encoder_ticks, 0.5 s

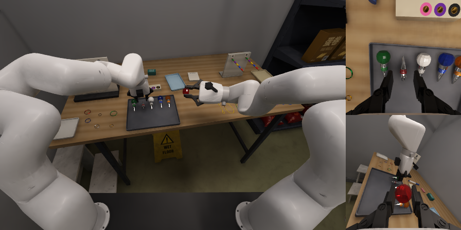R joints 27 7 -26 129 99 83 -167, 535 -83 182, 17 98 -4, 84 -13 52, 33. L joints 26 13 -9 110 -7 45 35, 609 174 78, 24 5 -97, 22 -98 0, 43. Camera -24 0 644, 66 0 -75, -1 -100 0
2355,2125,1756,3516,3172,2987,150,33,2344,2192,1950,3301,1966,2565,2445,43

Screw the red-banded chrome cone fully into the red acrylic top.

2355,2124,1756,3516,3172,2987,149,0,2336,2226,1953,3338,1968,2493,2429,36
